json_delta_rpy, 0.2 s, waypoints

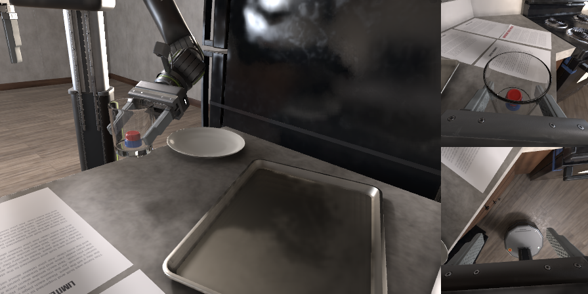R 596 69 229, 0 0 -100, 0 -100 0, 110. L 643 339 108, 76 -44 -47, -50 -87 0, 75. Camera 1184 473 319, -92 6 -40, 4 100 6

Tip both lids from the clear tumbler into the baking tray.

{"right": {"position": {"x": -0.1, "y": 0.0, "z": -0.1}, "rotation": {"roll": 0.1, "pitch": -0.1, "yaw": 0.0}}, "left": {"position": {"x": 0.6, "y": 6.1, "z": 0.7}, "rotation": {"roll": 1.4, "pitch": 0.0, "yaw": -0.3}, "grip": 0.59}}
